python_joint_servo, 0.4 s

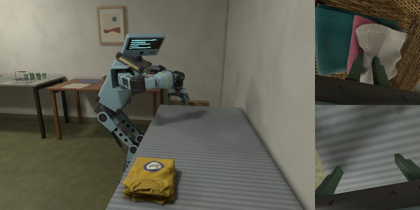R joints 122 62 -86 107 96 -91 -46, 491 -317 923, 0 10 -99, 100 1 0, 110. L joints 106 64 -111 99 -131 39 -31, 546 396 688, 46 0 -89, 89 0 46, 21. Torso joints 365. Base. Camera 603 -1878 1388, -16 94 -29, 99 16 -1
right.servo_j([2.122, 1.085, -1.502, 1.865, 1.682, -1.584, -0.796])
right.gripper.move(0.110)
left.servo_j([1.847, 1.112, -1.946, 1.723, -2.292, 0.685, -0.533])
left.gripper.move(0.021)
torso.move(0.365)
base.move(0.000, 0.000, 0.000)

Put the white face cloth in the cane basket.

left.servo_j([1.857, 1.124, -1.950, 1.739, -2.260, 0.700, -0.556])
left.gripper.move(0.037)
